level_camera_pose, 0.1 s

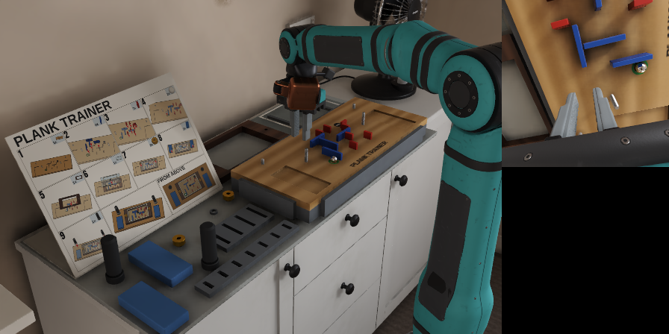R 103 676 1318, 1 100 0, 76 0 -65, 22. Camera 792, -1 50 86, 100 3 0
R526669580501600500576500435022

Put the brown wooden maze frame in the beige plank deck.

R512670589500600500576500435018
